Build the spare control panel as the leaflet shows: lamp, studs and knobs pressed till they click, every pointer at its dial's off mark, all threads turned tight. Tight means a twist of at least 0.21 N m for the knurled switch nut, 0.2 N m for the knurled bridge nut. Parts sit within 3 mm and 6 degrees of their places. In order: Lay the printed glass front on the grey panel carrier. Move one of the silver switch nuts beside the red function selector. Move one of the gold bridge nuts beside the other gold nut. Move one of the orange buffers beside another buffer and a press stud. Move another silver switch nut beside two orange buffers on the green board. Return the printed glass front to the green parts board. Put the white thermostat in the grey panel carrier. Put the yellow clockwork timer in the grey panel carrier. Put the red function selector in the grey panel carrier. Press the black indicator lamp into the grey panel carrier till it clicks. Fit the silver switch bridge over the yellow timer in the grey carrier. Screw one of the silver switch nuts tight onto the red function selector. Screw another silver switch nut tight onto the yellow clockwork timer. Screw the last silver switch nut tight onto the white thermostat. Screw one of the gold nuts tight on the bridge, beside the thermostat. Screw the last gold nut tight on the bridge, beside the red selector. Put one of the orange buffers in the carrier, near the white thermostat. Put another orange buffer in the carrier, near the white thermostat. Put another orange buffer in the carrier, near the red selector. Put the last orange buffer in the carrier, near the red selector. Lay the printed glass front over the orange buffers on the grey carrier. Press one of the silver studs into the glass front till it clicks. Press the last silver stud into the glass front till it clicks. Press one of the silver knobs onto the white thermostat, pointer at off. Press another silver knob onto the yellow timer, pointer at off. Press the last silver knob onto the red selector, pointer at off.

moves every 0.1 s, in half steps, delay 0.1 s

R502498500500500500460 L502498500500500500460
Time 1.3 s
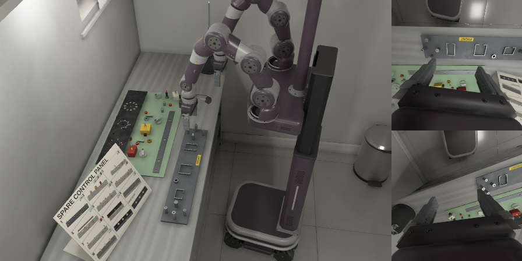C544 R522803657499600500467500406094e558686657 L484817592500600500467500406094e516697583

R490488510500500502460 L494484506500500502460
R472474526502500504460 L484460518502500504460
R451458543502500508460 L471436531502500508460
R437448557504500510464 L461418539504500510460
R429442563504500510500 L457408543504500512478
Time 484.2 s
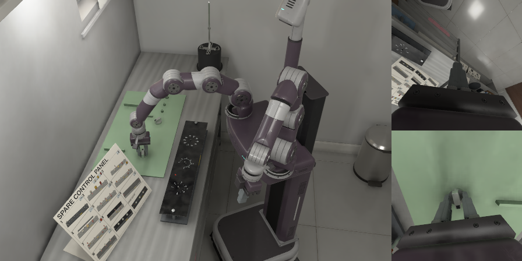C544 R421867591500600500400500492028e468759596 L532794461481598493535500406000e575702516

hold
hold
hold
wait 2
R500486500
R504474495500498500500
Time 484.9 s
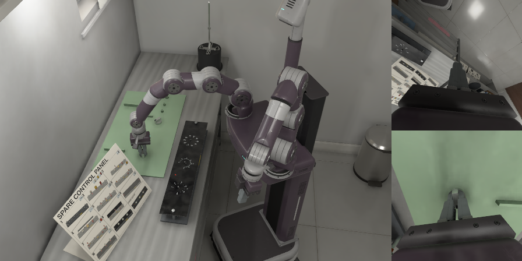C544 R421866591500600500400500492012e468758596 L532794461481598493535500406000e575702516

R521458473500484500500
R544450445500468500500
R561448421500454500500
R570452405500444500500
R574454401500440497500
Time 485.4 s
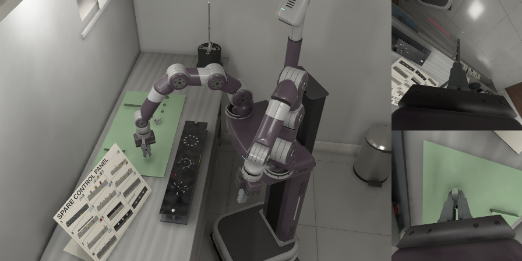C544 R432855576498600501407499463012e476744587 L532794461481598493535500406000e575702516

R575454399500440497500
R577456400500440497500
R576456402500440497500
R574454401500442497500
R575454399500442497500
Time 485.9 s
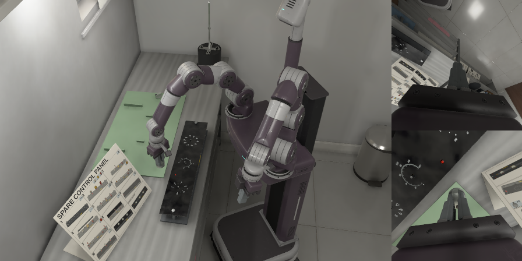C544 R451843550499600501439500421012e491733573 L532795461481598493535500406000e575702516

R575456399498440496500
R572458404497442498500
R560468422498454499500
R544480445498466499500
R524492470500480497500
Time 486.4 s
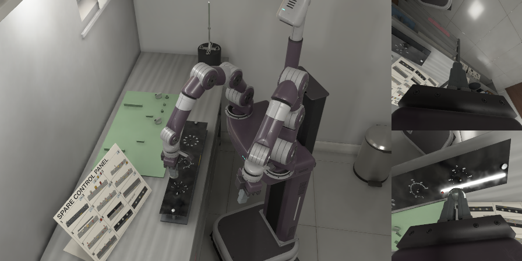C544 R467834528499600500479500402012e502729564 L532795461481598493535500406000e575702516

hold
hold
R500498503
hold
hold
hold
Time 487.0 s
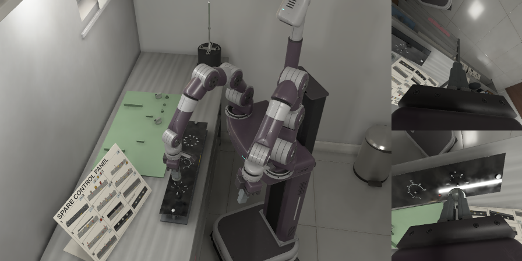C544 R468834526500600501482501402012e503729563 L532795461481598493535500406000e575702516

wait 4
R504528498
R505558494
R504570495
R501562498
R502538501
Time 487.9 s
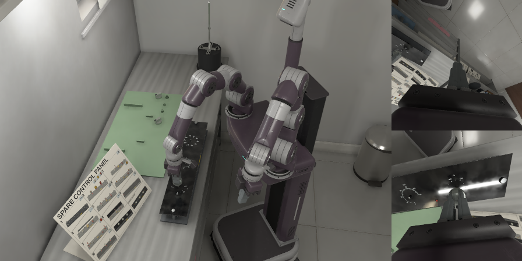C544 R469846525500600501482501402012e499737558 L532795461481598493535500406000e575702516

hold
hold
hold
hold
hold
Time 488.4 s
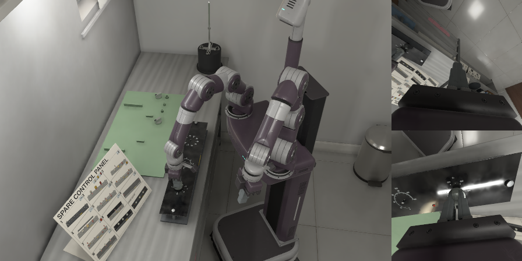C544 R469849525500600501482501402012e499738558 L532795461481598493535500406000e575702516

hold
R502500501
R503504502
R503506502
R500508503
R500508503
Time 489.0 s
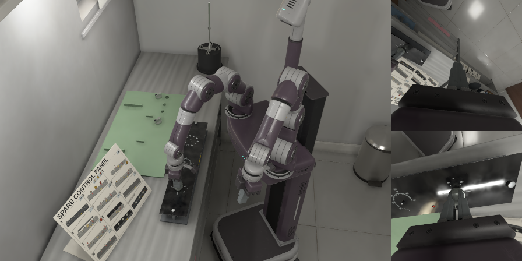C544 R469850525500600501482501402012e498739557 L532795461481598493535500406000e575702516

R502508501
R502508501
R500508503499500502500
R500510503
R500514503
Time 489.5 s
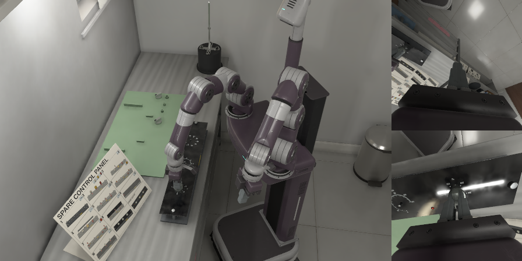C544 R469852525499600500482500402012e498740557 L533794461480598493535500406000e575702516

R500520503
hold
R497498500
R499498502
hold
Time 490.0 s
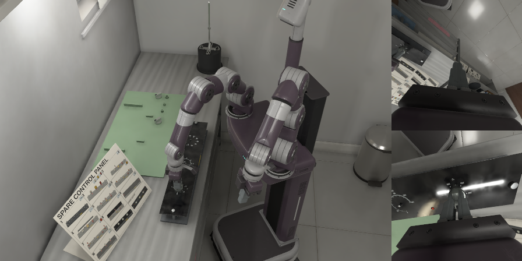C544 R469852525500600500482500402012e498740557 L532795461481598493535500406000e575703516

hold
hold
hold
R499498502500500500513
hold
hold
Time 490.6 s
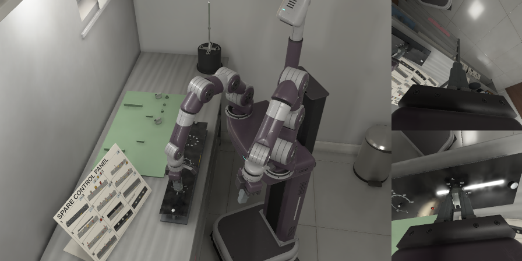C544 R469852525500600500482500402025e498740557 L532795461481598493535500406000e575702516

hold
R502496501
R503480502
R500468510501498498500
R492468542501492498500
R482478580498484499500
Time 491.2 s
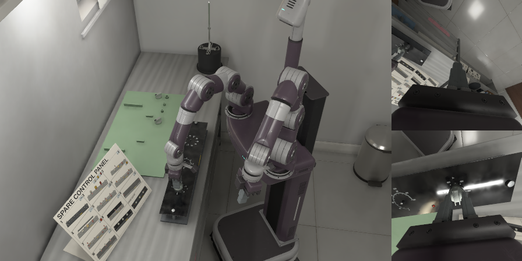C544 R468848527500600500484500401025e498736560 L532795461481598493535500406000e575702516

R474492612498478499500
R469504629500476500500
R468510636503474500500
R468510636503472500500
R468510636500472500500
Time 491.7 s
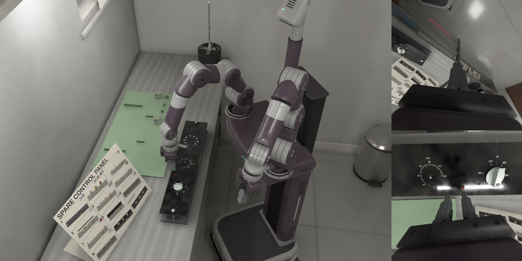C544 R460847557501600500504500400025e492732578 L532794461481598493535500406000e575702516

R467510637500472500500
R467510637503472500500
R468510636502472501500
R467510635502472501500
R467510635502474501500
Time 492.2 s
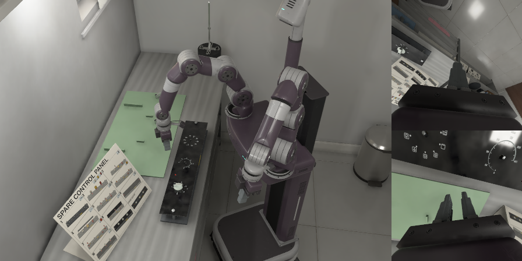C544 R451850592501600499529498404025e485733599 L532794461480598493535500406000e575702516

R468510636504474501500
R468510636503472502500
R466510636502472501500
R466510636502472501500
R468510636503474500500
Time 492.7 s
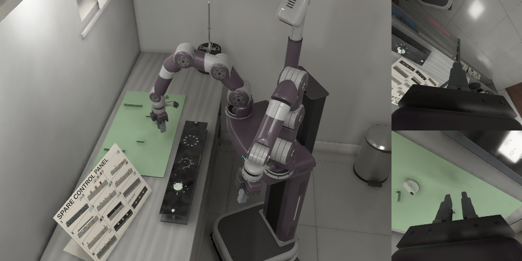C544 R442853626501600499551498414025e481740620 L532794461480598493535500406000e575702516

R469512629504474501500
R475516602503480502500
R484518569502486501500
R493512535
hold
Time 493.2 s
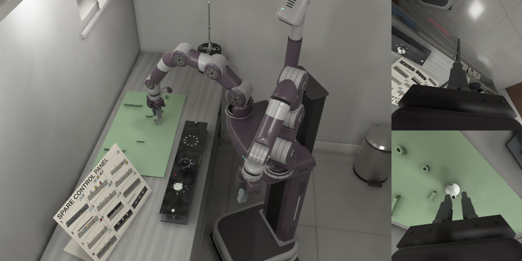C544 R436857652501600499566499425025e478750633 L532794462481598493535500406000e575702516

hold
hold
hold
hold
R501498498
hold
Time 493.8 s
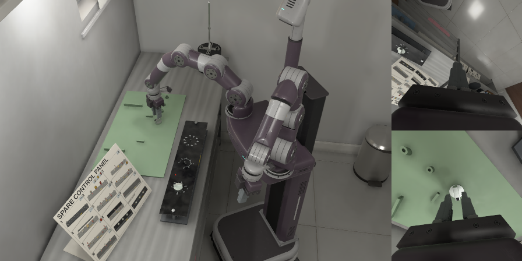C544 R435858653501600500566499425025e478750633 L532794462481598493535500406000e575702516

R502496497
hold
hold
R500518500502498501500
R500536500500496503500
R500542500
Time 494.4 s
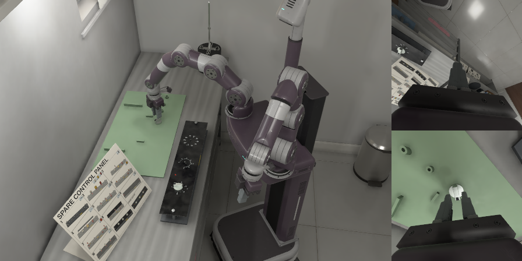C544 R435860653500600500567500425025e478752633 L532794462481598493535500406000e575702516

R502536501
R503522500
hold
hold
R501496498500500500475
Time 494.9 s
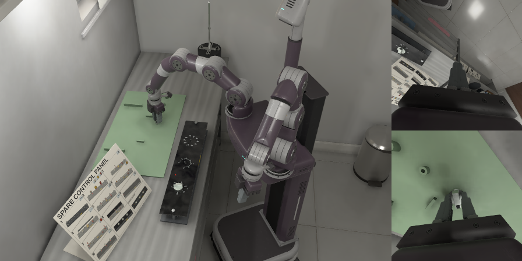C544 R435867653500600500567500426025e476756634 L532794462481598493535500406000e575702516

R501498498
hold
hold
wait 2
R503486500
R505474494
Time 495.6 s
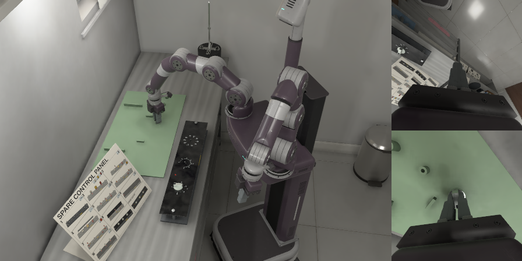C544 R435866653500600500567500426012e477755634 L532794462481598493535500406000e575702516

R517460465500510500500
R532452431500520500500
R545452402500528500500
R553458386500532500500
R558460380498534499500
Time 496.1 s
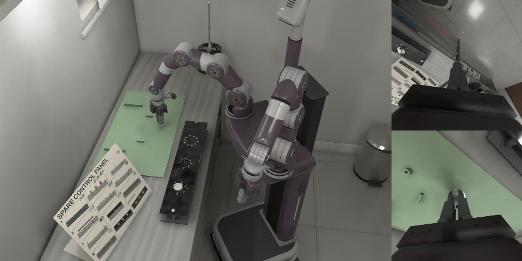C544 R443855634499600501552502415012e482741623 L532794462481598493535500406000e575702516

R559460378498536499500
R559462378498536499500
R556462378498536499500
R556462378497534498500
R558462380497534498500
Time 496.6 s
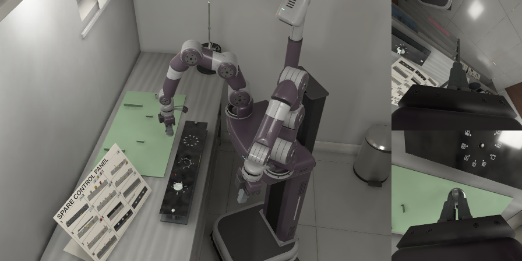C544 R458846603499600502523502403012e491727603 L532794461481598493535500406000e575702516

R558462380498536499500
R556462378497536500500
R556462378496536499500
R555466383497534498500
R545474405498528499500
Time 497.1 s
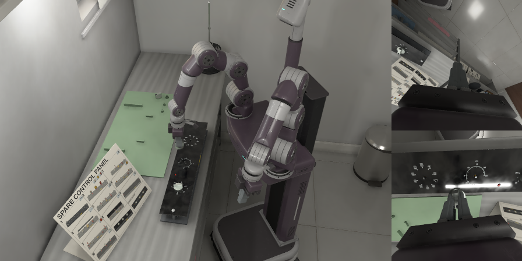C544 R472836572499600501492501400012e505719586 L532794461481598493535500406000e575702516

R532484431498520499500
R517492462496512499500
R507498488
hold
hold
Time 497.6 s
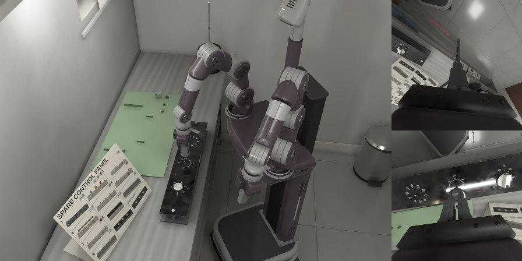C544 R477835563499600500482500402012e508718583 L532794461481598493535500406000e575702516

R500498500
hold
hold
hold
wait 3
R500530503
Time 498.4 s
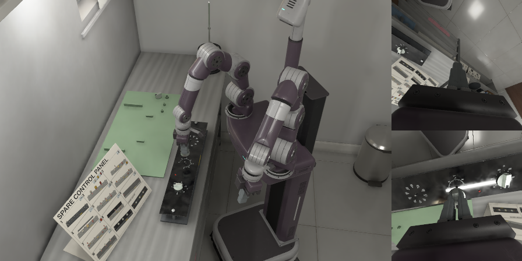C544 R477834562499600500482500402012e508718583 L532794461481598493535500406000e575702516

R498560503500498500500
R498570503
R499560502
R500536503
R502512501
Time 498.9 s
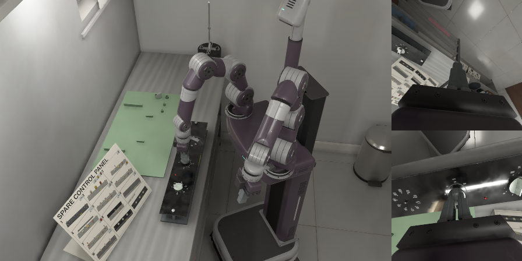C544 R476849563500600500483500402012e500728578 L532795461481598493535500406000e575702516

hold
hold
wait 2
R500500503
hold
hold
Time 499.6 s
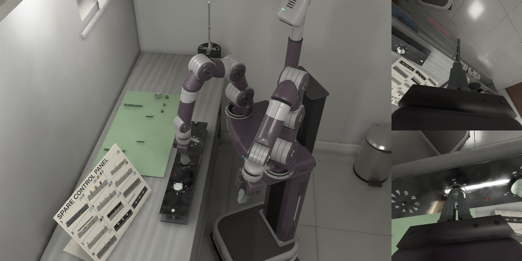C544 R476849563499600500483500402012e499728578 L532795461481598493535500406000e575702516

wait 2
R500500503
R500504503
R502508501
R502512501
R502516501
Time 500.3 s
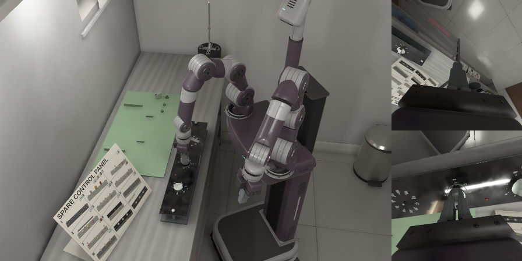C544 R476849563499600500483500402012e499728578 L533794461480598493535500406000e575702516

R502520501
R499500502500500500500
hold
hold
hold
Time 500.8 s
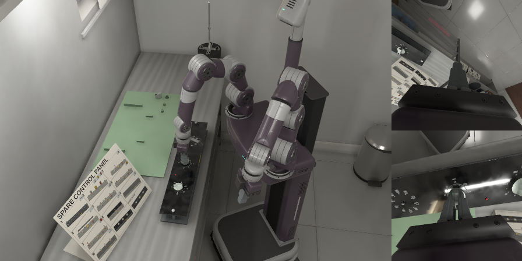C544 R476850563499600500483500401012e499728578 L532795461481598493535500406000e575703516

hold
hold
R504498501501500498500
R503496500501502498500
R501496498
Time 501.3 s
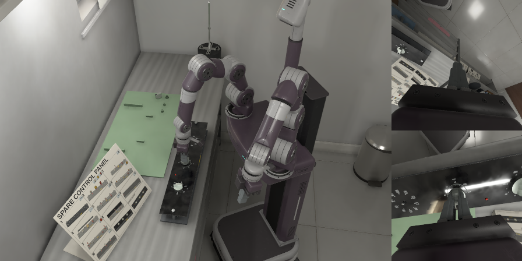C544 R476849563499600501482500402012e499728577 L532794461481598493535500406000e575702516

R501496498
hold
hold
R499502502
hold
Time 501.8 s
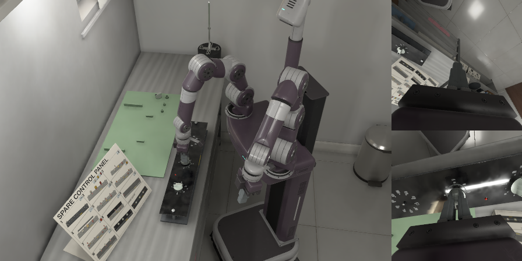C544 R476849563499600500482500402012e499728577 L532794461481598493535500406000e575702516

R501502498
R503500500
R506500502
R505502504498502499500
R503502502
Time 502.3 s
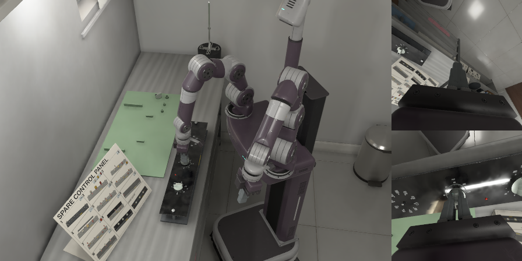C544 R476849563499600500481500402012e499728577 L532794461481598493535500406000e575702516

R502502501
R500502500
R501504498
R504504498
R506504499
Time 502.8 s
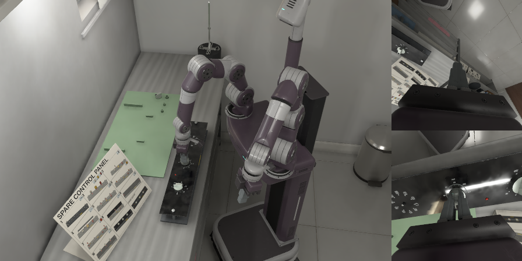C544 R476850563499600501481500402012e499729577 L532794461481598493535500406000e575702516

R504506501
R504510501
R503510500
R502498501500500500500
R503498500
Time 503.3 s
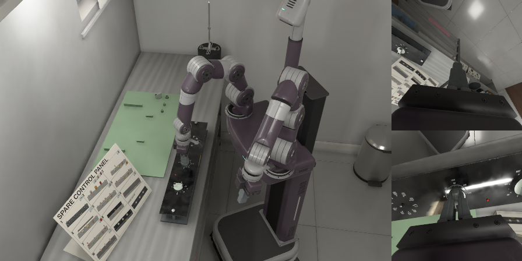C544 R476851563499600500481500402012e498729577 L532794461481598493535500406000e575702516

hold
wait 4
R503500500
R503502500
R504504501
hold
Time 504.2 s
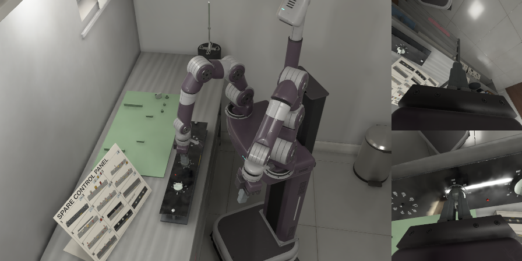C544 R476851563499600500481500402012e498730577 L532794461481598493535500406000e575702516

hold
R503504500
R502504501
hold
R502502501
hold
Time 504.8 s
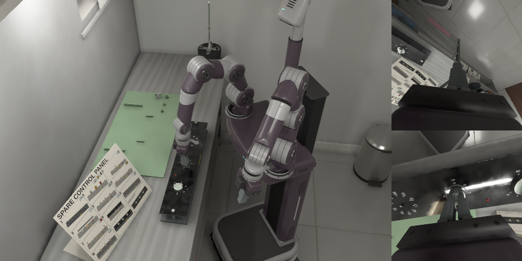C544 R476851563499600500481500402012e498730577 L532794461481598493535500406000e575702516

R502504501
hold
R503504502
R504504501
R504504498
R501504498
R500504500
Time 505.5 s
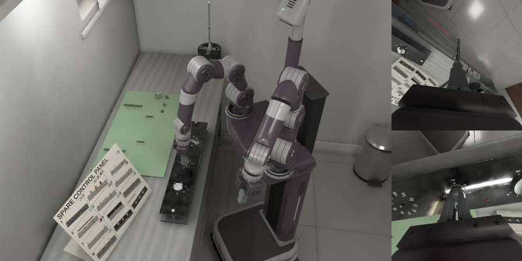C544 R476851563499600501481500402012e498730577 L532794461481598493535500406000e575702516

hold
hold
R502502501
R500504503
hold
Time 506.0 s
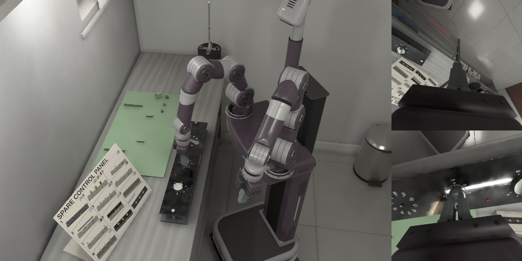C544 R476851563499600500481500402012e498730577 L532794461481598493535500406000e575702516

R502504504
R505504504
hold
R505504504
R508504503
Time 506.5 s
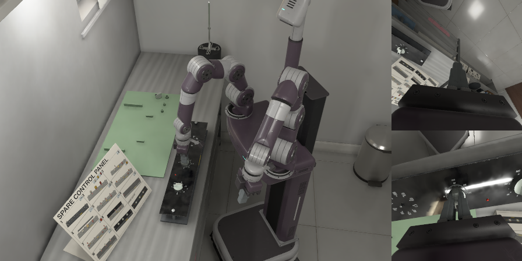C544 R476851563499600500481500402012e498729577 L532795461481598493535500406000e575702516

R507504501
R508504499
hold
R507504498
R507504495
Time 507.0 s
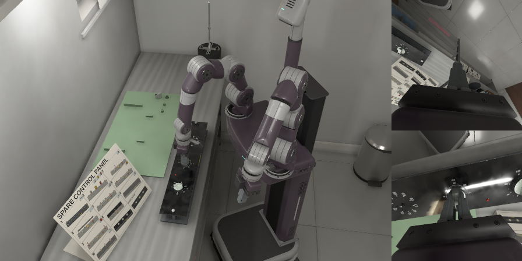C544 R476851563498600500481500402012e499729577 L532794462481598493535500406000e575702516

hold
R505504494
R502504497
R500504500
R499502502498500499500
